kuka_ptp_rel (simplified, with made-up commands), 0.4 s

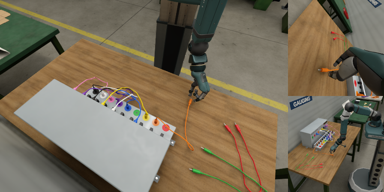R joints -28 63 114 -38 -27, 500 229 874, 22 -19 -96, 66 75 0, 11, tips 15 28 125, 15 65 126, 6 44 74. Torso joints 829. Camera 929 135 1447, -51 -20 -83, -35 94 -1

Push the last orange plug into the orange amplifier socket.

PTP_REL {A1 -0.43, A2 1.40, A3 0.45, A4 -4.20, A5 -4.99}
GRIP(11.3)
